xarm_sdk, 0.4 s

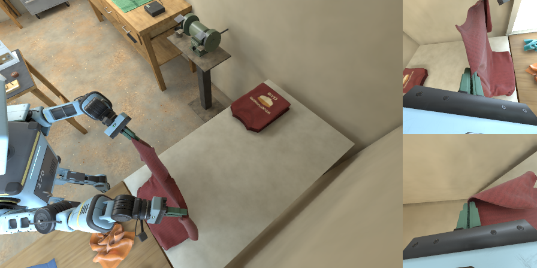R 864 -333 445, 91 -14 -40, -42 -26 -87, 2. L 674 0 444, 62 -53 -58, -78 -46 -42, 2. Base. Camera 974 -440 1215, -1 48 -88, 99 -12 -7
right.set_servo_cartesian([864.2, -333.2, 444.5, -114.8, -17.2, -90.8])
right.set_gripper_position(19)
left.set_servo_cartesian([674.4, 0.2, 443.6, -143.9, -44.3, -86.5])
left.set_gripper_position(19)
base.move(0.0, 0.0, 0.0)

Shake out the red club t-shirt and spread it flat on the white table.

right.set_servo_cartesian([859.6, -336.1, 445.6, -114.8, -17.3, -90.9])
right.set_gripper_position(0)
left.set_servo_cartesian([668.7, -2.4, 444.4, -143.9, -44.3, -86.4])
left.set_gripper_position(1)
base.move(3.3, 2.2, 0.0)
